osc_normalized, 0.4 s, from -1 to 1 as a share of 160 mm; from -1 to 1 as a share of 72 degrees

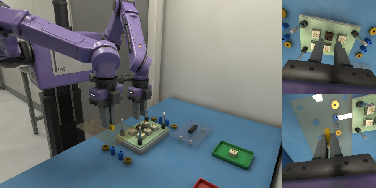R 569 -86 154, 0 0 -100, -15 99 0, 11. L 514 98 104, 0 0 -100, -16 99 0, 30. Base. Camera 1048 -372 457, -70 62 -35, 66 75 1

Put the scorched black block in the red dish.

[0.001, 0.001, -0.003, 0.000, 0.000, 0.000, 1.00, -0.002, 0.003, -0.252, 0.000, 0.000, 0.000, 0.36, 0.000, 0.000, 0.000]
